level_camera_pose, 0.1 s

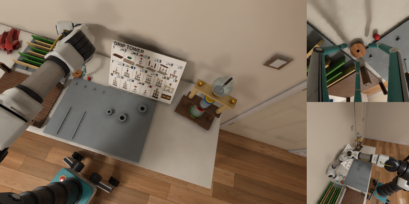R -389 965 577, -7 97 -24, 11 -23 -97, 79, tips 0 -46 199, 40 23 200, -40 23 199. Base. Camera 1001, 10 92 37, 99 -10 0
R403741394493597476511477403079t500500500i500500500m500500500 B500500500

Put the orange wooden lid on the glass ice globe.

R403745394493597477511478403080
